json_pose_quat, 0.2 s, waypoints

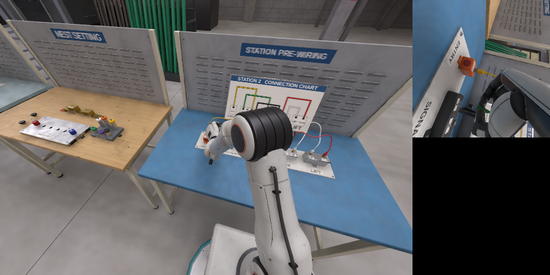R 719 259 99, 76 -47 -44, 54 84 4, 0, tips 25 51 154, 27 78 156, 9 64 89, -14 61 79, -31 60 72. Base. Camera 19 180 779, 67 19 -72, 27 -96 0
{"arm": {"position": [0.719, 0.259, 0.099], "rotation": [0.511, 0.248, 0.813, -0.132], "gripper": 0.000, "thumb": [0.025, 0.051, 0.154], "index": [0.027, 0.078, 0.156], "middle": [0.009, 0.064, 0.089], "ring": [-0.014, 0.061, 0.079], "little": [-0.031, 0.060, 0.072]}, "base": [0.000, 0.000, 0.000]}

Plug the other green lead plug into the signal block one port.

{"arm": {"position": [0.737, 0.254, 0.085], "rotation": [0.508, 0.250, 0.814, -0.129], "thumb": [0.028, 0.072, 0.143], "index": [0.030, 0.057, 0.143], "ring": [-0.015, 0.061, 0.079], "little": [-0.031, 0.059, 0.072]}}
